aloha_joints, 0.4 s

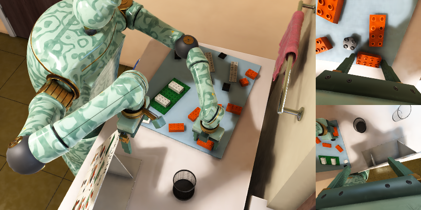R joints 159 55 -108 111 -101 129 -171, 442 -266 1051, 0 0 -100, 0 -100 0, 110. L joints 99 -4 -97 53 115 -95 -12, 611 -33 711, 0 0 -100, 99 -15 0, 76. Torso joints 154. Base. Camera 701 -678 1868, -24 53 -82, 92 38 -2
[1.726, -0.066, -1.694, 0.928, 2.008, -1.655, -0.209, 0.69, 2.774, 0.962, -1.878, 1.944, -1.767, 2.255, -2.978, 1.00, 0.154, 0.000, 0.000, 0.000]

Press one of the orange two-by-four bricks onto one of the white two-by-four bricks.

[1.724, -0.067, -1.693, 0.922, 2.009, -1.656, -0.213, 0.48, 2.773, 0.962, -1.878, 1.944, -1.767, 2.255, -2.978, 1.00, 0.154, 0.000, 0.000, 0.000]
